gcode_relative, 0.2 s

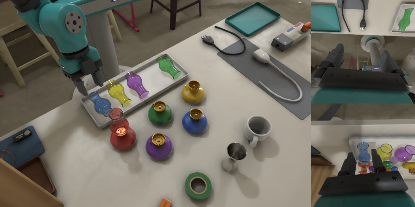R 557 -140 67, 31 -1 -95, -28 95 -10, 43. L 492 309 236, 0 0 -100, 0 -100 0, 94. Camera 1047 -163 599, -53 24 -82, 46 89 -3

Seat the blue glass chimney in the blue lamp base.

T1 G91 G1 X-1.6 Y-2.9 Z-3.3 A4.2 B-2.9 C-2.8 S42.6
